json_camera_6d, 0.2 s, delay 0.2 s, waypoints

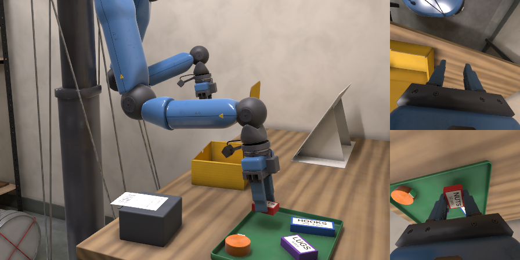R 170 178 975, 17 98 12, 51 -19 84, 39. L 51 -64 1557, 16 97 18, 28 -22 93, 44. Base. Camera 454, 1 -97 -23
{"right": {"position": [0.170, 0.178, 0.975], "rotation": [-0.841, 0.079, 0.536, 0.515, -0.191, 0.836], "gripper": 0.039}, "left": {"position": [0.051, -0.064, 1.557], "rotation": [-0.947, 0.098, 0.307, 0.280, -0.221, 0.934], "gripper": 0.044}, "base": [0.000, 0.000, 0.000]}

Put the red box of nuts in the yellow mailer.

{"right": {"position": [0.150, 0.103, 0.988], "rotation": [-0.839, 0.083, 0.538, 0.517, -0.190, 0.835], "gripper": 0.037}, "left": {"position": [0.050, -0.064, 1.557], "rotation": [-0.950, 0.097, 0.298, 0.272, -0.219, 0.937], "gripper": 0.044}, "base": [0.000, 0.001, 0.000]}
